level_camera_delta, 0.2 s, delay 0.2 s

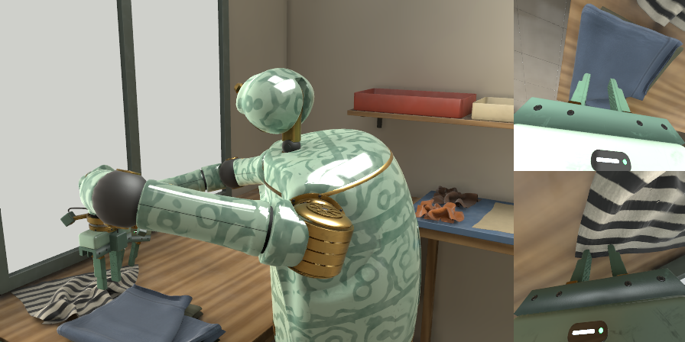R -395 665 1508, -23 97 -7, -72 -22 -66, 31. L -322 518 1084, 0 100 0, 45 0 89, 33. Base. Camera 685, 0 25 97, 100 1 0

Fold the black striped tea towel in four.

R499470496514502484514 L500500500 B500500500
